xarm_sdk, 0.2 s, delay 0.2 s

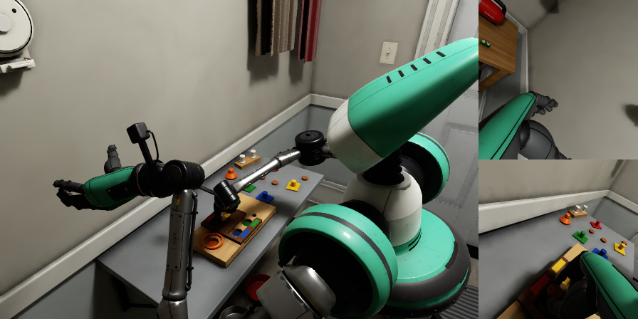R 536 8 59, 25 11 -96, 44 -90 1, 12, tips 15 27 124, 15 64 125, 6 45 64, -10 42 57, -22 42 52. L 492 397 456, 99 -14 -4, -12 -93 35, 96, tips 15 12 123, 21 -106 124, 4 -106 125, -13 -107 122, -28 -104 102. Base. Camera -78 595 771, 57 -65 -50, -76 -65 -1
right.set_servo_cartesian([536.1, 8.4, 59.0, 179.3, -16.0, 26.3])
right.set_gripper_position(110)
right.move_thumb(15.1, 27.0, 124.2)
right.move_index(15.3, 64.2, 125.4)
right.move_middle(6.3, 44.6, 63.7)
right.move_ring(-9.7, 42.4, 56.9)
right.move_little(-21.9, 41.5, 51.8)
left.set_servo_cartesian([492.5, 396.6, 456.0, 96.1, -69.5, 76.2])
left.set_gripper_position(850)
left.move_thumb(15.0, 12.0, 123.1)
left.move_index(21.1, -105.6, 124.2)
left.move_middle(4.0, -106.2, 125.3)
left.move_ring(-12.6, -106.9, 121.5)
left.move_little(-28.1, -104.4, 102.2)
base.move(0.0, 0.0, 0.0)

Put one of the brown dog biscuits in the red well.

right.set_servo_cartesian([534.0, 9.5, 45.3, 179.6, -15.6, 25.4])
right.set_gripper_position(0)
right.move_thumb(15.1, 33.0, 123.2)
right.move_index(15.6, 58.7, 124.3)
right.move_middle(6.3, 44.6, 64.8)
right.move_ring(-9.7, 42.1, 57.9)
right.move_little(-21.1, 41.0, 52.8)
left.set_servo_cartesian([492.7, 396.3, 455.9, 96.0, -69.6, 76.2])
base.move(0.0, 0.1, 0.0)
